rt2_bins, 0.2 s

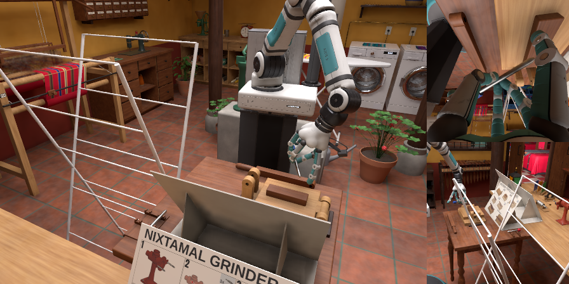R 455 180 155, -8 -43 -90, 41 -84 36, 7, tips 0 -11 146, 89 -29 145, 7 9 146, -7 9 146, -96 -31 143. Base. Camera 1343 195 649, -84 -30 -45, -33 94 0

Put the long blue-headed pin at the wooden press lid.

0 112 156 116 120 110 94 255 128 128 128 128 128 128 128 128 128 128 128 128 128 128 128 128 128 128
